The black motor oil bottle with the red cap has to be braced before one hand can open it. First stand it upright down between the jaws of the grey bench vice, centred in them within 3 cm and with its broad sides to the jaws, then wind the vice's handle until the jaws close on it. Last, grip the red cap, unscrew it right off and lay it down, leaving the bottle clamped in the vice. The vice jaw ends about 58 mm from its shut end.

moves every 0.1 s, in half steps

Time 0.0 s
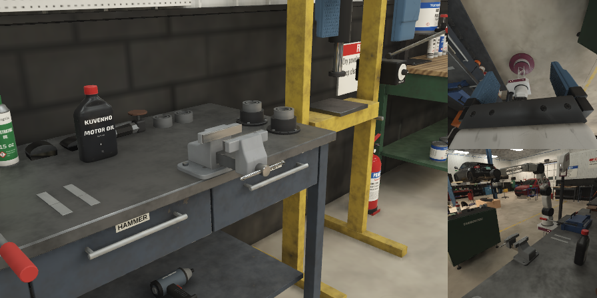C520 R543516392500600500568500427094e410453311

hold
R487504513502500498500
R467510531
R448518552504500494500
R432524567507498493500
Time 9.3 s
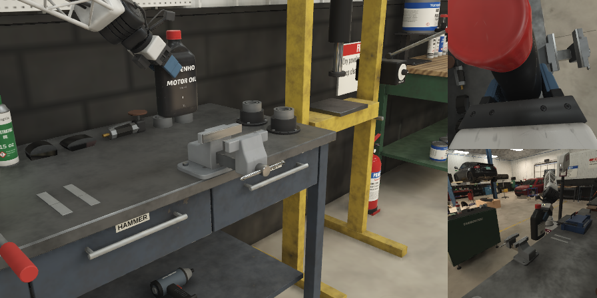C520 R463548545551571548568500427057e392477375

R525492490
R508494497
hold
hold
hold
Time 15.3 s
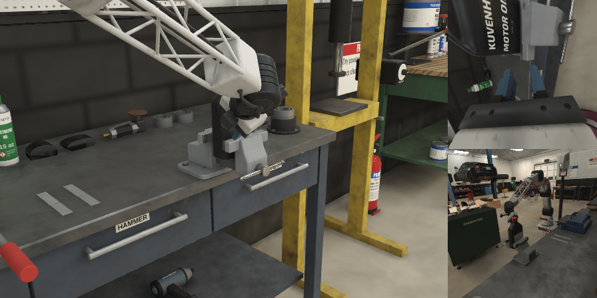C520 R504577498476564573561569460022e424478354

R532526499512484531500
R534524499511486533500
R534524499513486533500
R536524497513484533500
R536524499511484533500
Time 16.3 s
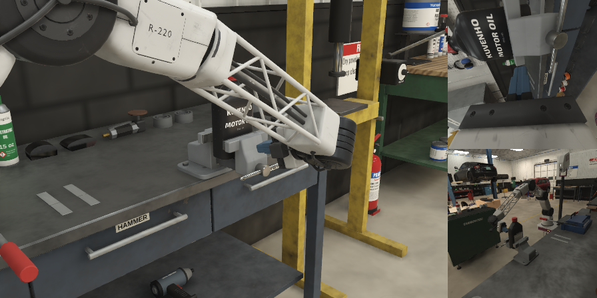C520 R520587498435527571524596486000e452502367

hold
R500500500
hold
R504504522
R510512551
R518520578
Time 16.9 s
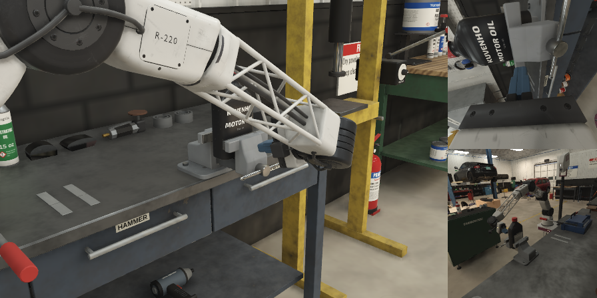C520 R522589503435526571524596487000e453505370

R527522590500500502500
R537536583
R547552562
R543564542500502500500
R528572524498502502500
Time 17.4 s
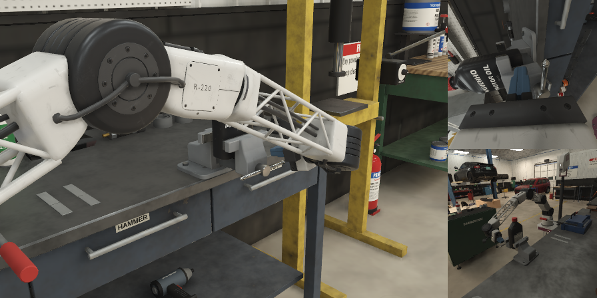C520 R531600521434526571524596486000e463526384

R507584507493504507500
R491596491489506513500
R466604469487506513500
R446588450487506513500
R431548436487506513500
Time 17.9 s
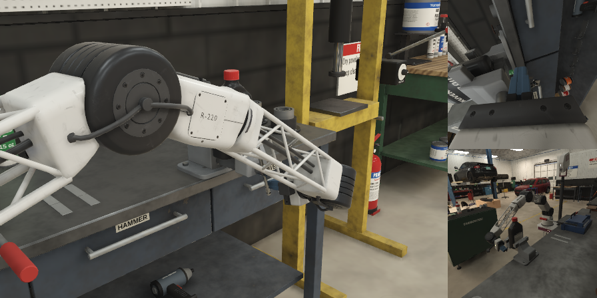C520 R526622517435525571512597477000e464531385

R421516429487504513500
R421478431487502511500
R431444438487504511500
R451414458489504511500
R472398478489502513500
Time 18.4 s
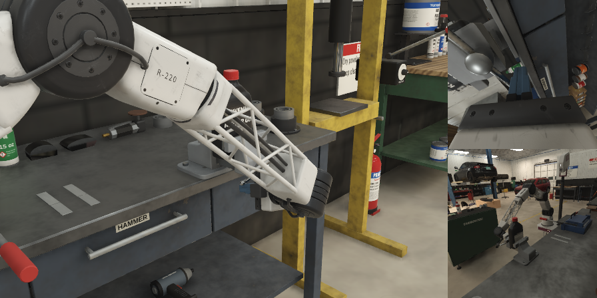C520 R509613501435526572500594466000e452510374

R498396502487502513500
R528396528487504513500
R552416550487504515500
R569440566489504513500
R575482570491504513500
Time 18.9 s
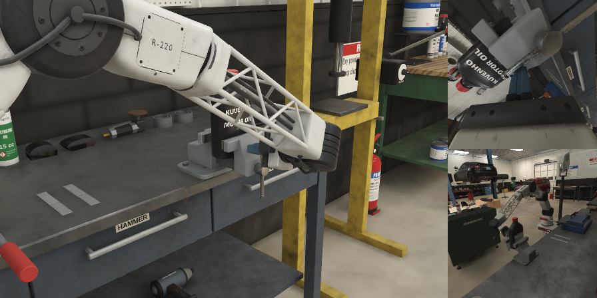C520 R517592510434527570486588454000e452507375

R575518570491506513500
R565554561489506513500
R552578548489506511500
R528602526489506511500
R504610502491506513500
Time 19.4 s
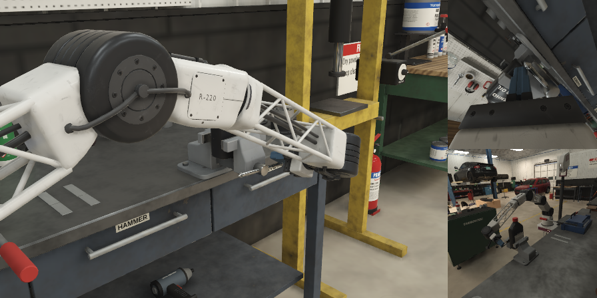C520 R531606523433526570474580445000e464529386

R480602480489508513500
R451590456487508515500
R431558438487506513500
R419532429487506513500
R419488429487504513500
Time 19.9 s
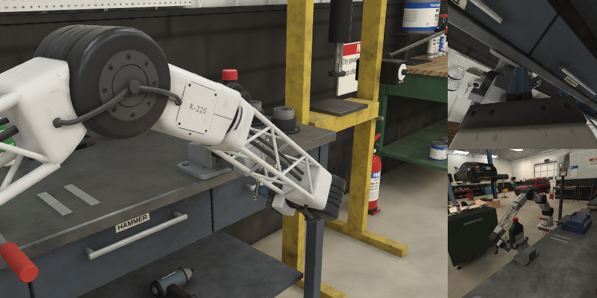C520 R518624512435525572460569440000e460524383

R427454436485504513500
R446422454487504513500
R466400473487504511500
R494392500487502511500
R520392524489502513500
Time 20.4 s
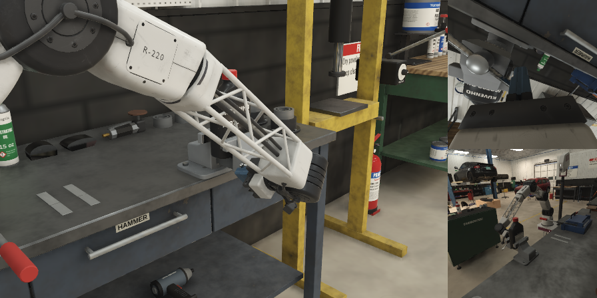C520 R508604502435526571449555434000e450504373

R541414543489502513500
R561436561487504513500
R575476570487506515500
R580506575489506515500
R571546566489506513500e550602548
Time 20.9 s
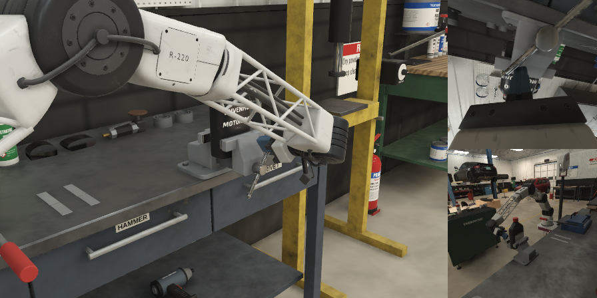C520 R521591516434527570441541430000e457514380

R556578553489508513500
R532598531489508515500
R509612509489508513500
R480608480489506511500
R455592458489506511500
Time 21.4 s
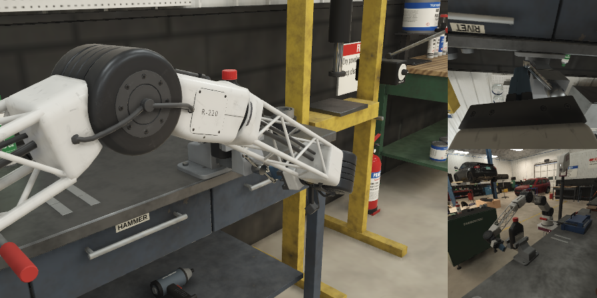C520 R529614524434526571434524429000e464532387

R438564443487506513500
R425540432485506515500
R421488431485506515500
R423460434485504513500
R442424451487504513500
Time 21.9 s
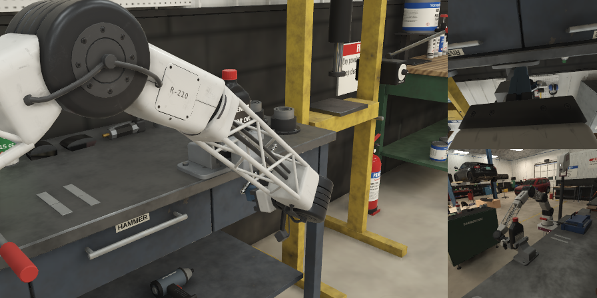C520 R510620506435526571427504432000e455516379

R460404469487504513500
R490392495487504513500
R517392519489502513500
R541408541491502511500
R561432559491504509500
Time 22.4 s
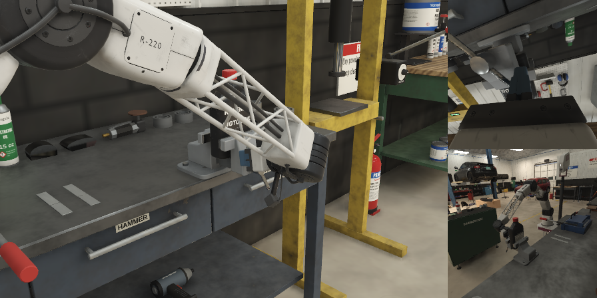C520 R510595507435526571425487435000e449504373

R567462564493502507500
R561482559
R548512546
R539520535
R528522524
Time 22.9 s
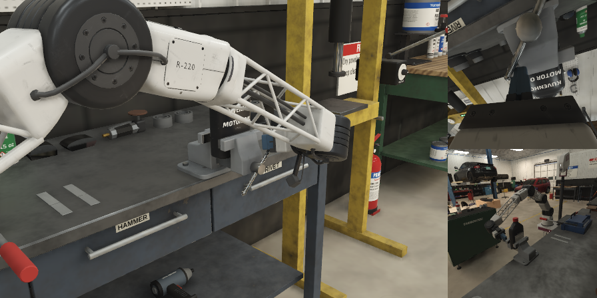C520 R524593521434526570425482436000e458517382

R520524520
R515518513
hold
hold
R507486493
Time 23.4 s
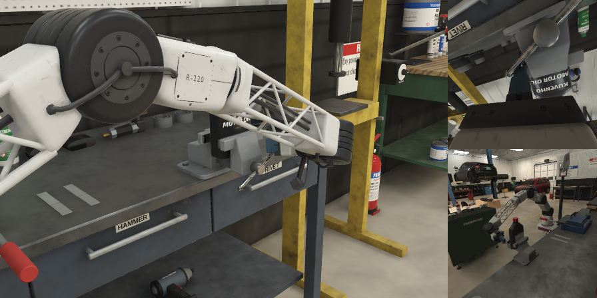C520 R526595523433526570426481436000e460521384

R504462480496504494540
R500440478485506487540
R493430489475508482540
R490430495472508480540
R490434495470508480540
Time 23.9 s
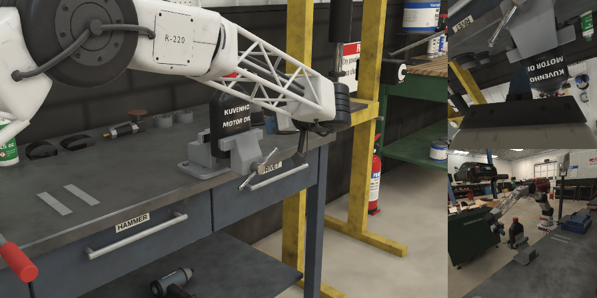C520 R526580519441544568420481443000e453508378

R492434497468508479540
R494434498468508479540
R492434495470508480540
R492432495470508480532
R490436497470508480500
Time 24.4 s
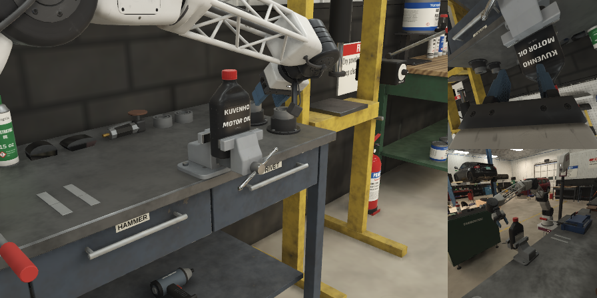C520 R523562518457571555413482455057e444497375

R488436499470508480500
R486440503468508479500
R479446506468508479500
R475452510470506480500
R470460518470506480500
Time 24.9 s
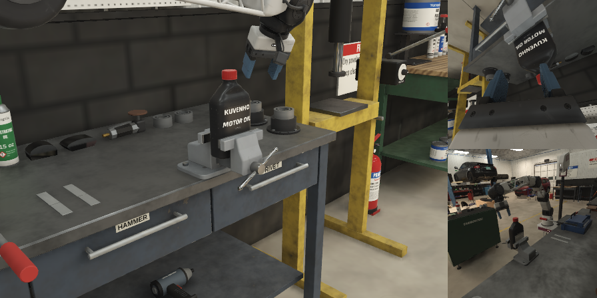C520 R519546519475591534407488466060e436493378

R466468523470508480500
R460472527470508480500
R455476531469508481500
R453484534469508481500
R460490529475506484500
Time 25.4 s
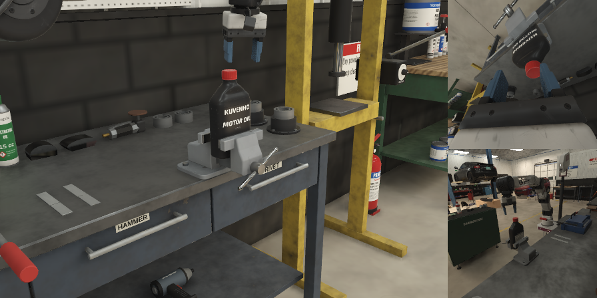C520 R508539526495600508403497475060e429498389

R470492522483504489500
R485498511
R496500504496500498500
hold
hold
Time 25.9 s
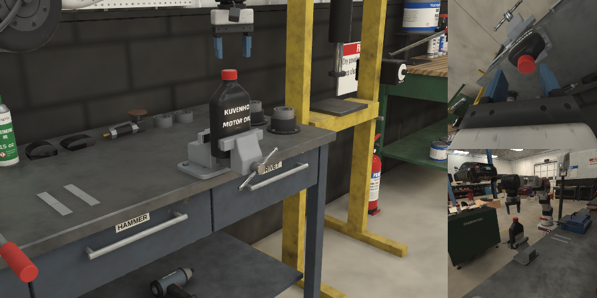C520 R504538529500600500403500477060e427501394

R500500500
hold
R496508504
R489524509
R487538513
R489546511
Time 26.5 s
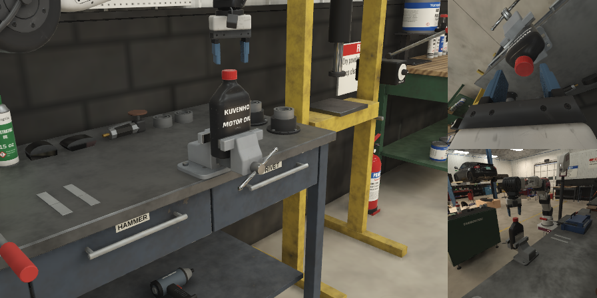C520 R502543531500600500403500477060e426501395

R493546507
R498538502
R500526500
hold
hold
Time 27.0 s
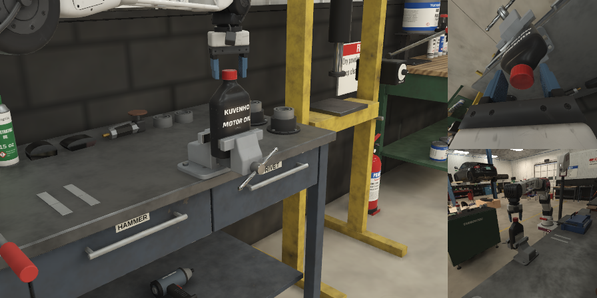C520 R502551532500600500403500477060e425502395

R500500500500500502460
R500502500500500502460
R500500500500500500460
R500498500500500500460
R500500500500500500461
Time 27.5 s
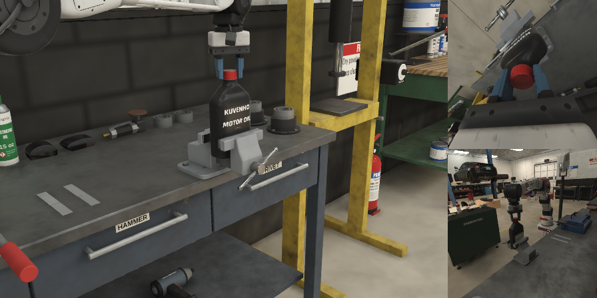C520 R502551532499600500403499477039e426502395

hold
hold
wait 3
R500500500500472500500
R500500500500442500500
R500498500502422500500
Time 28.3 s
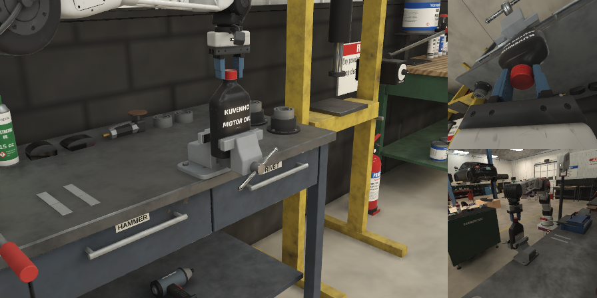C520 R502551532500600500409499458039e426502395

R500498500502410500500
R500498500500404500500
R500500500502402500500
R502500500502404500500
R502500502500404500500
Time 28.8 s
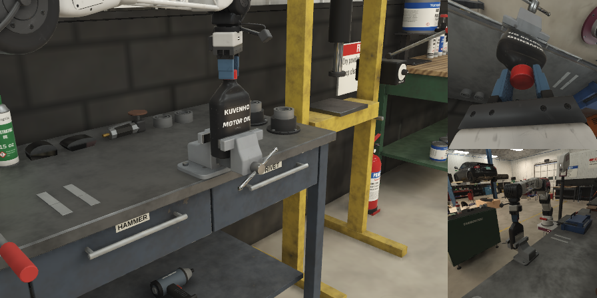C520 R501551531500600500483500402039e425502395

R502500502502404500500
R502500502502404500500
R502500502500404500500
R502500504500404500500
R502500504502404502500
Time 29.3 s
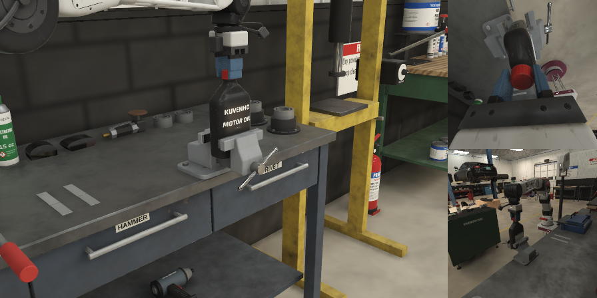C520 R501551531500600500566500425039e425502395

R502500504502404502500
R502500504500404500500
R500500506500404500500
R500500506500404500500
R500500506500404500500
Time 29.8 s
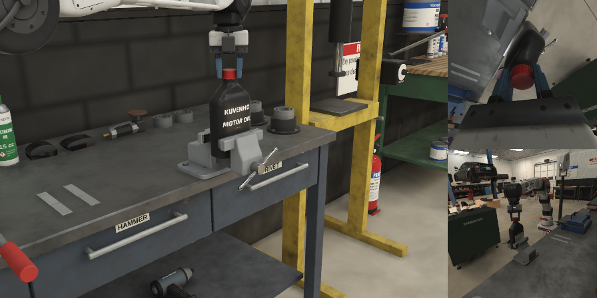C520 R502551531500600500600500496039e426502395

R498500506500404500500
R498500506502404500500
R498500506502404500500
R498500506500404500500
R496500506500404500500
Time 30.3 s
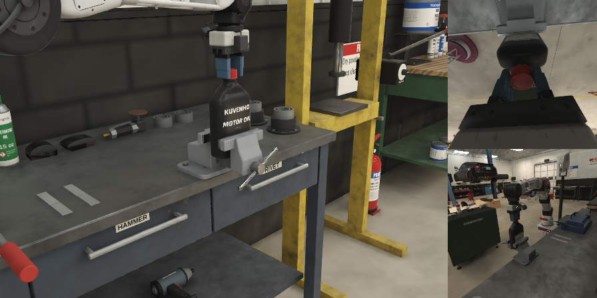C520 R502551531500600499558501581039e426502395

R496500504502404500500
R496500504502404500500
R496500504500404500500
R494500504500404500500
R494500502502404500500
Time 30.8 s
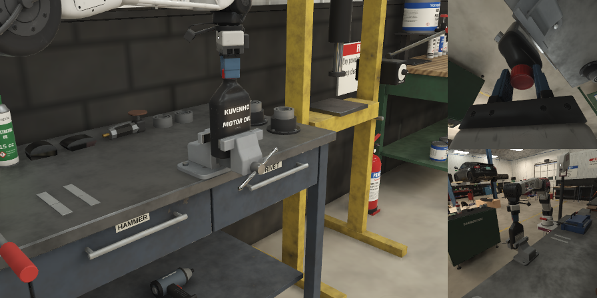C520 R502551532500600500482500598039e426502395

R496500502502404500500
R496498502500422500500
R496492500500460502500
R496490500500488502500
hold
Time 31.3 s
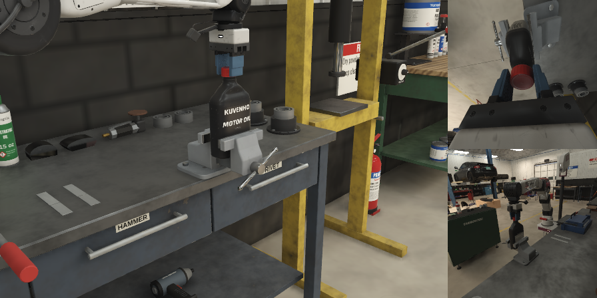C520 R502549532500600500433500575039e426502395

hold
R496470500
R486448499
R450456494
R415484487
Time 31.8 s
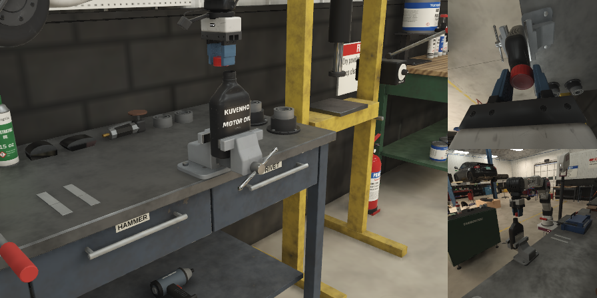C520 R497543531500600500433500575039e423499394

R397500484
R393506483
R395516486
R399524486
R407542487
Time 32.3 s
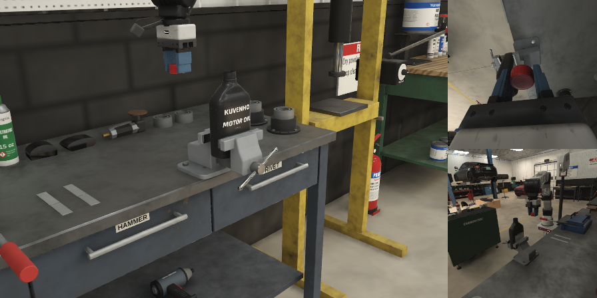C520 R467547527500600500434500575039e407485384

R417558487
R435578491
R448590494
R466602495
R478602496
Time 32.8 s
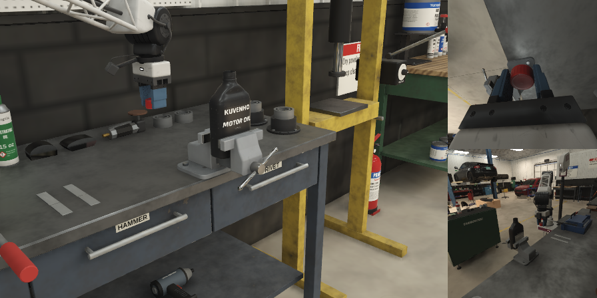C520 R452570525500600500434500575039e400482382

R486604497
R490606499e504514522
R492608499
R494608500
R494606498
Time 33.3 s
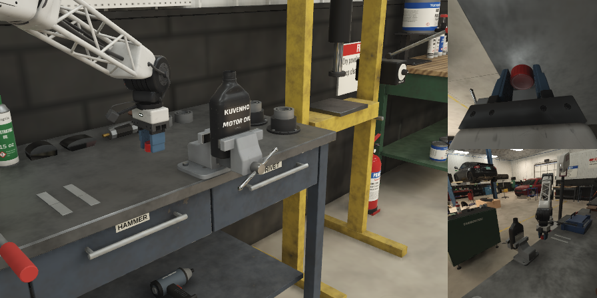C520 R450599524500600500434500575039e401488388

R494600498
R496582500
R498560500
R498540500
R498530500
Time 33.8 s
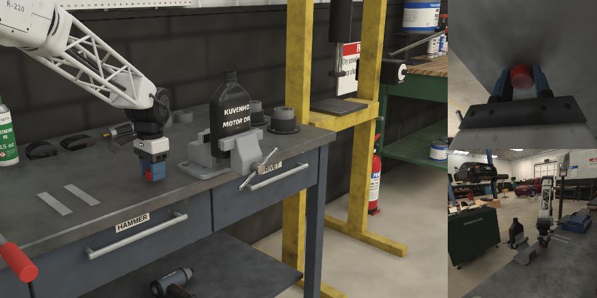C520 R449616524500600500434500575039e402494393

R500518500
hold
hold
R500504500500500500531
hold
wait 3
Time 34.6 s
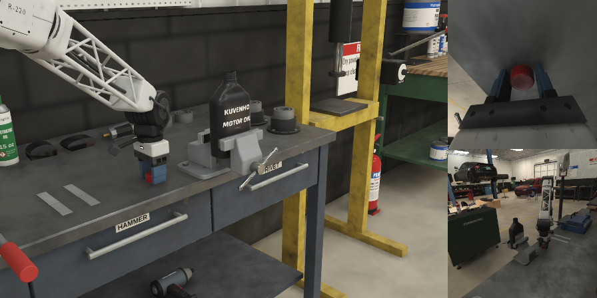C520 R449618524500600500434500575053e403495394

hold
hold
hold
R500496500
R500480500
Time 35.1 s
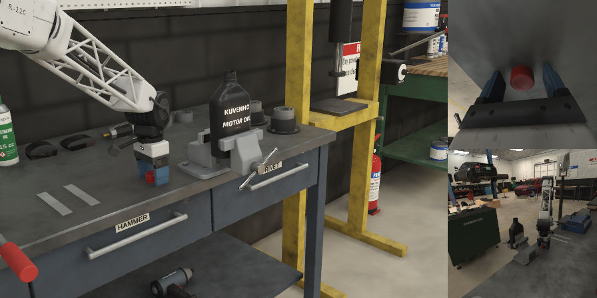C520 R449618524500600500434500575070e403495394

R500458500
R500436500
R500420500
R502414500
R502420500
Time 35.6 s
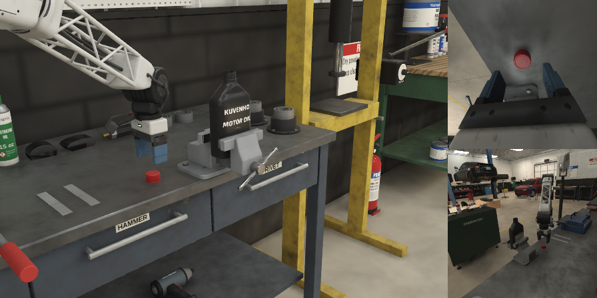C520 R449601524500600500434500575070e401489389

R500436500
R500456500
R500480500
R500494500
hold
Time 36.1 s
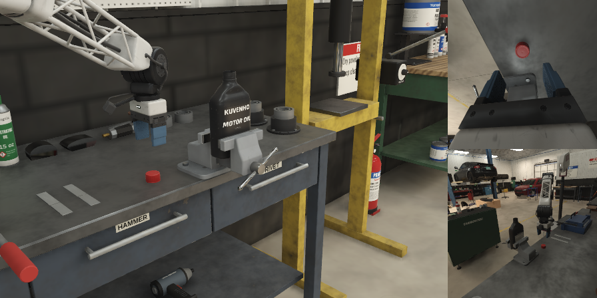C520 R449591524500600500434500575070e400486386

hold
hold
hold
hold
hold
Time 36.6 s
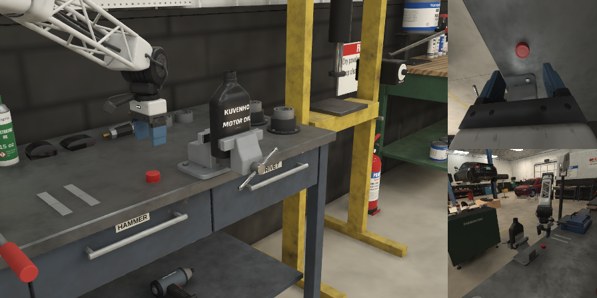C520 R449591524500600500434500575070e400486386

hold
hold
hold
hold
hold
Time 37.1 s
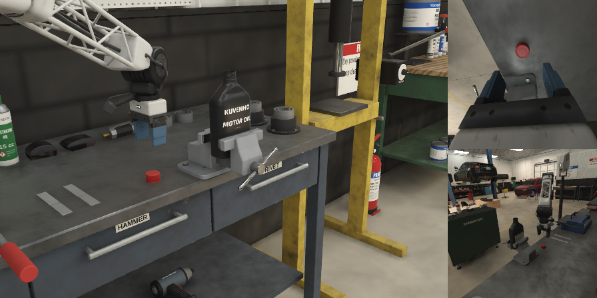C520 R449591524500600500434500575070e400486386

done
